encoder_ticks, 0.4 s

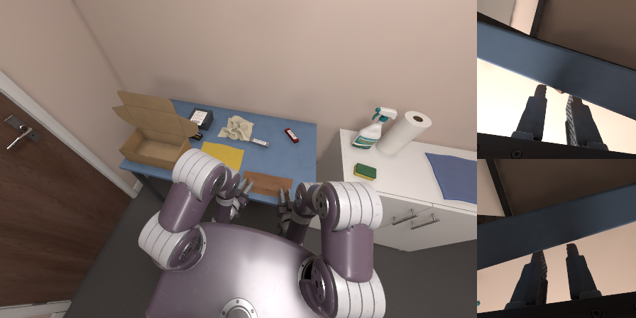R joints -13 55 85 60 0 -100 5, 414 -110 831, 96 21 -18, -20 98 8, 26. L joints -18 55 86 57 -1 -98 7, 416 71 831, 93 -32 -17, 30 95 -13, 26. Torso joints 769. Base. Camera 12 17 1634, 55 14 -82, 24 -97 0
1902,2677,3016,2733,2052,909,2105,26,1846,2678,3023,2692,2037,931,2130,26,769,0,0,2048

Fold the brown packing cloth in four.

1909,2675,3038,2753,2045,864,2103,33,1842,2667,3041,2726,2041,892,2131,33,770,0,0,2048
